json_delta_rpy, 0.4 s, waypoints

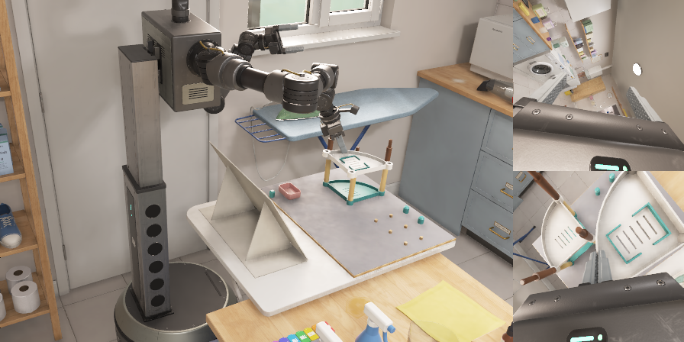R 451 -500 1147, 39 -18 -90, -42 -91 -1, 3. L 521 -29 1398, 76 -62 20, -46 -29 84, 110. Base. Camera -622 -1908 2010, 41 77 -48, 89 -44 4

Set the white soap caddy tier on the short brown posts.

{"right": {"position": {"x": 58.5, "y": 44.8, "z": 46.2}, "rotation": {"roll": -0.6, "pitch": -0.3, "yaw": 2.5}, "grip": 0.00}, "left": {"position": {"x": 0.3, "y": 0.2, "z": 0.1}}}
